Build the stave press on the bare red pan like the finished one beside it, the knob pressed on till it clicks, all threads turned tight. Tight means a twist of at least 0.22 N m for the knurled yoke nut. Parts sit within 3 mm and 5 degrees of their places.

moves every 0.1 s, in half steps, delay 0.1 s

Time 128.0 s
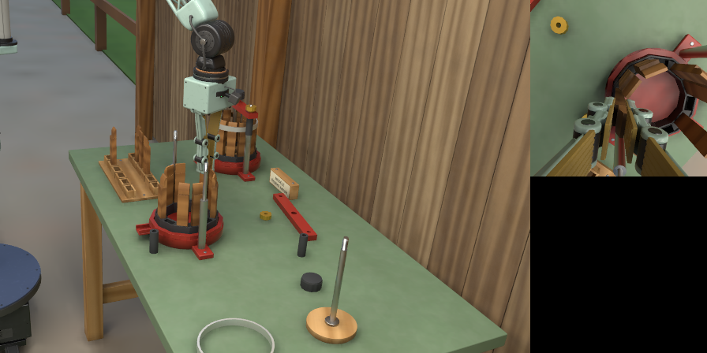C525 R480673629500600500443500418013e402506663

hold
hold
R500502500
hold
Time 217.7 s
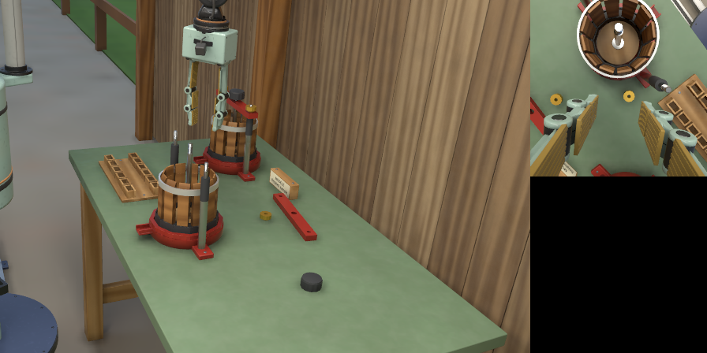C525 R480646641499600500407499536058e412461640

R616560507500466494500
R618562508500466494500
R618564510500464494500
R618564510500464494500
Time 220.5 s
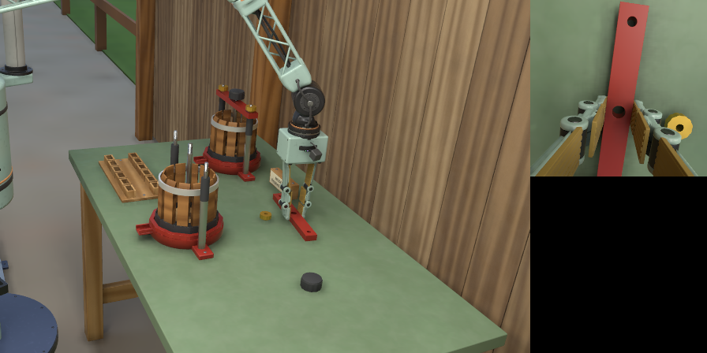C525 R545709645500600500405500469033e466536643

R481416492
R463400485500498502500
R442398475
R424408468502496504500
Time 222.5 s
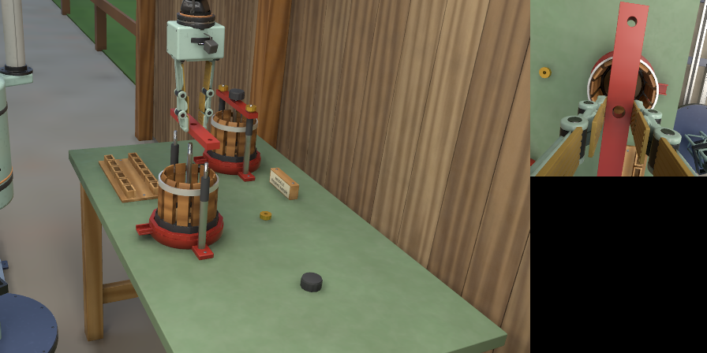C525 R470640614501600501410501457033e405457624

R498526500
R500508500
hold
hold
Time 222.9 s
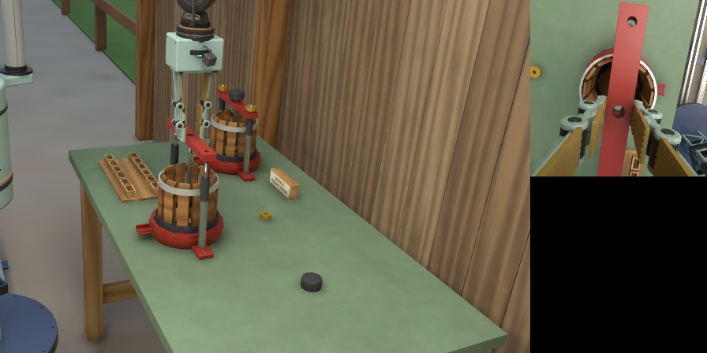C525 R470644614500600500410500457033e408459624

hold
R500500500
R502504500
R502506500
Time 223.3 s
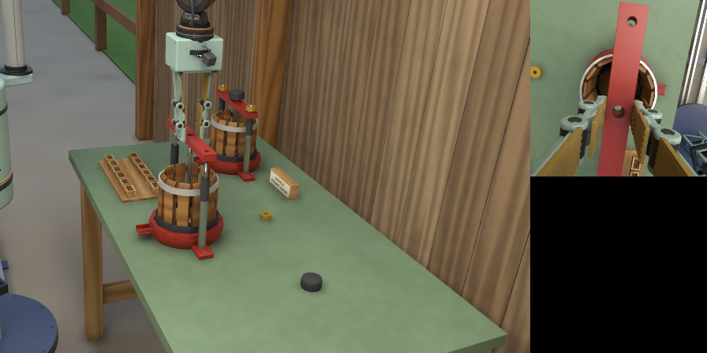C525 R470645614500600500410500457033e409460624

R500506500
R500508500
R500508500
R500508500
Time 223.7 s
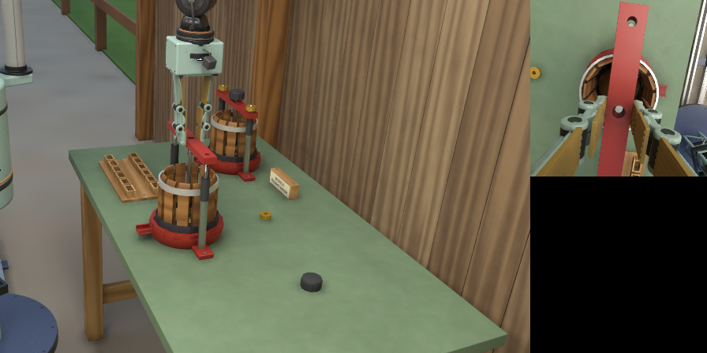C525 R470647614500600500410500457033e410461623

R498508502
R500508500
R500506500
R500506500
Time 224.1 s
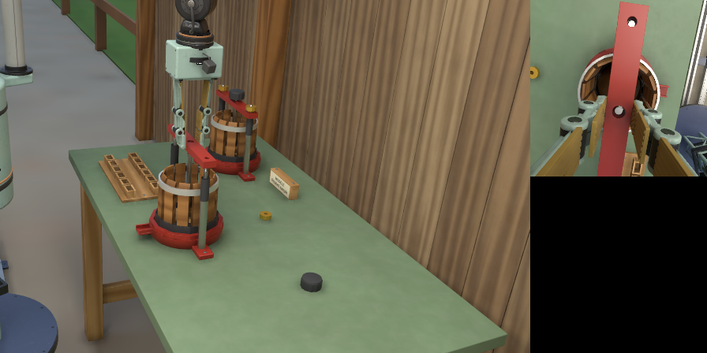C525 R470649614500600500410500457033e412462623

R500508500
R500508500
R500508500
R500508500
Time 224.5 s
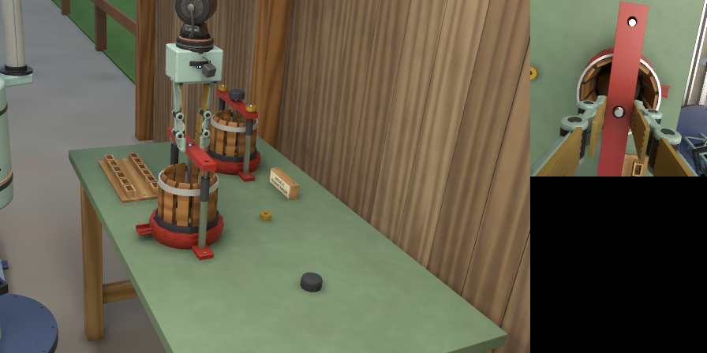C525 R470651614500600500410500457033e413463623

R500508500
R500508500
R500506500
R500502500
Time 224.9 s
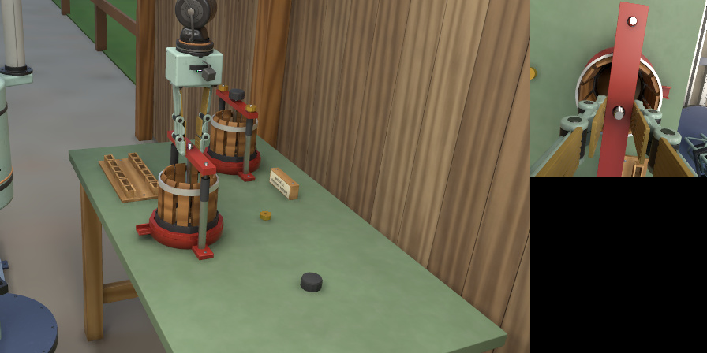C525 R470653614500600500410500457033e415464623

hold
hold
R500512500
R500526500498500500514
R500520500
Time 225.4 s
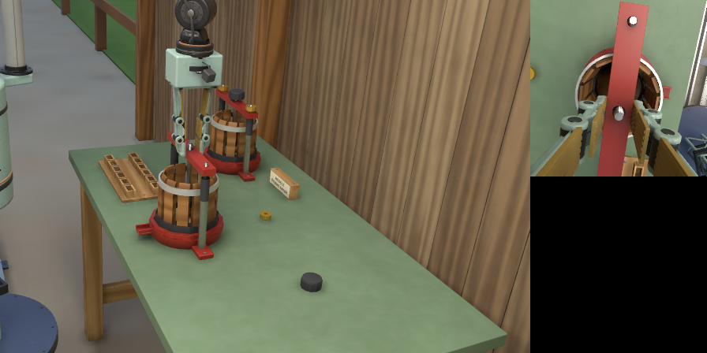C525 R470656614500600500410500457033e417467623

R498504500500500500500
R498500500
hold
hold
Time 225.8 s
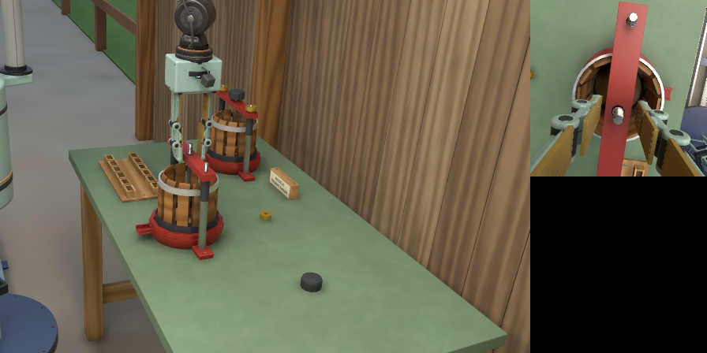C525 R470657614500600500410500457048e418467622

R500496500
R500476500
R500448500
R504414498
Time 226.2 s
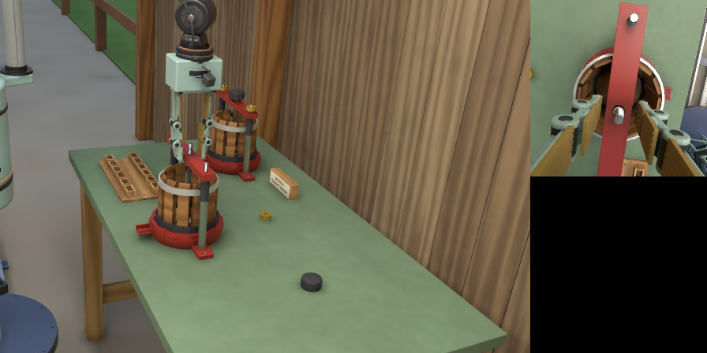C525 R470654614500600500410500457048e414464623

R518404495500500500525
R553436484
R588486473
R609532467
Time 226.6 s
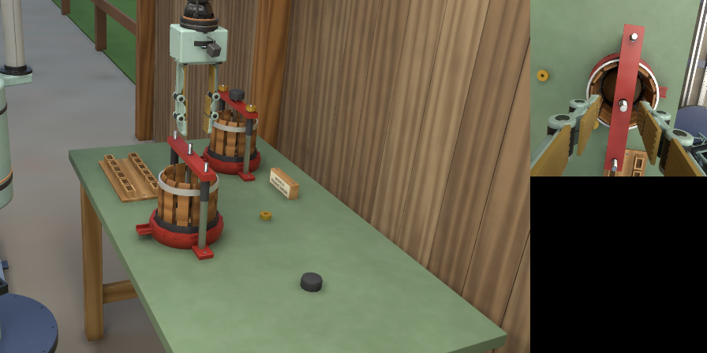C525 R475638613502600499410501457059e406458624

R607550465
R604556458
R602560452
R595560444
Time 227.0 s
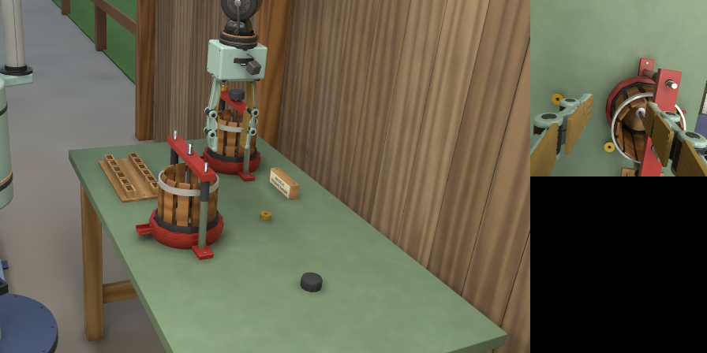C525 R498646605498600500410499457073e423472619

R590560435
R586560429
R580560424
R581560422
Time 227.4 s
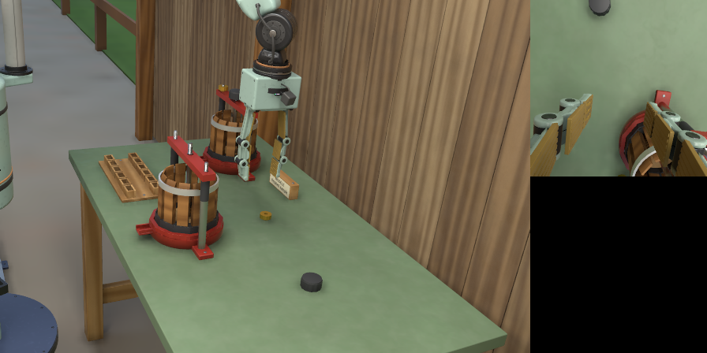C525 R517658592498600501410498457073e438490610

R579560422
R579560422
R579562422
R578568424
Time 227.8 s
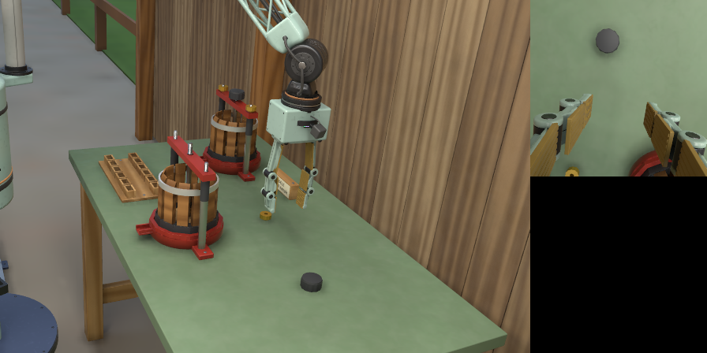C525 R534671575498600501410498457073e449510599

R572576430
R552592448
R533602467
R517588485
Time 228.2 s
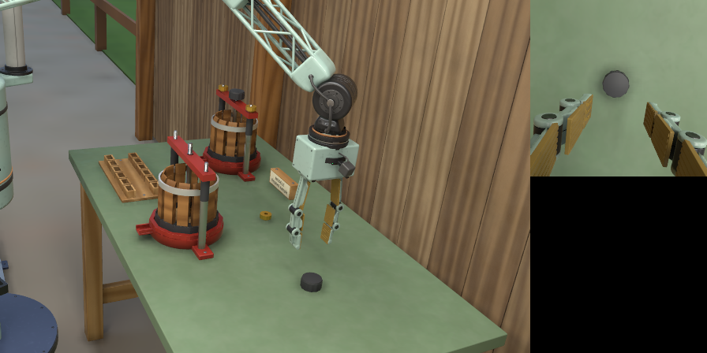C525 R548686561498600501410498457073e458534591

R506562496
R500532500498500496500
hold
hold
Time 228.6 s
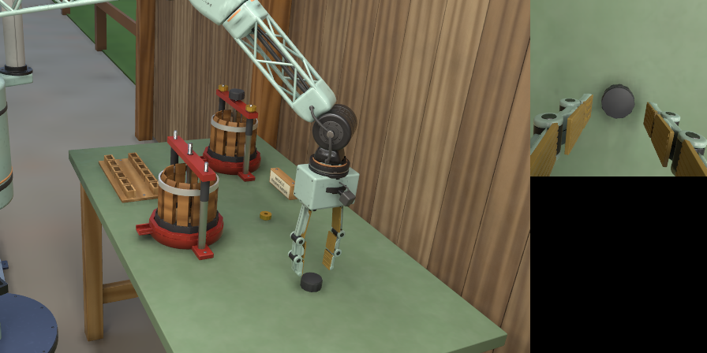C525 R550700559499600501410499457073e461545589

hold
R502520500
R502540500
R502548500
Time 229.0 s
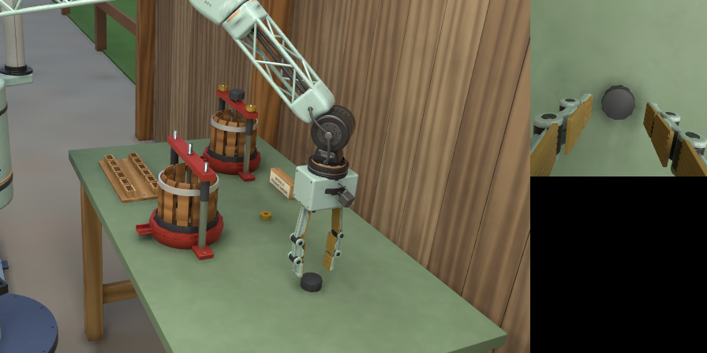C525 R550701559500600500410500457073e461546589

R500540500500500498460
R500524500498500498460
R500508500498500500460
R500498500500500500460
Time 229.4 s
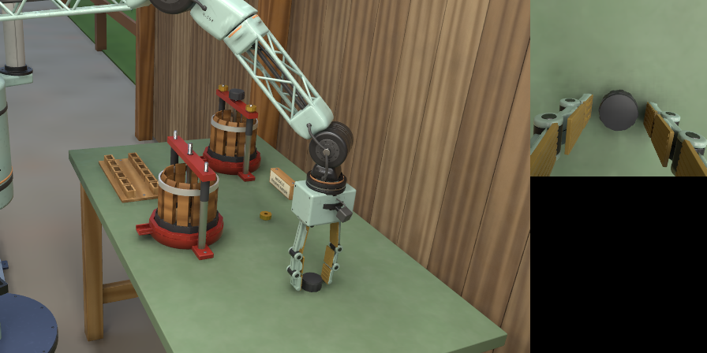C525 R550710559500600500410500457065e463552588

R500500500500500500460
R500500500500500500490
R500496502500500500490
R500476500500500500490
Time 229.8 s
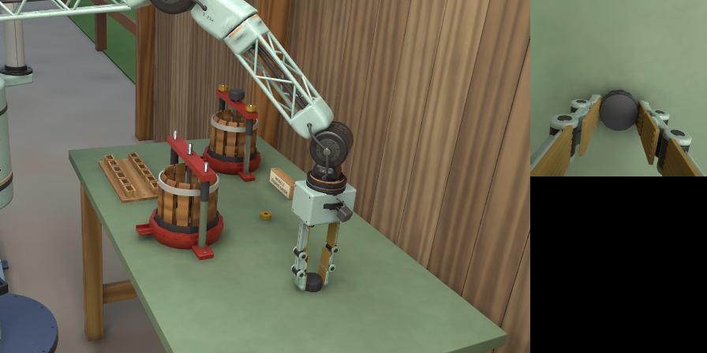C525 R550710559500600500410500457049e463552588

R498448500
R492414503
R483394513
R462394527
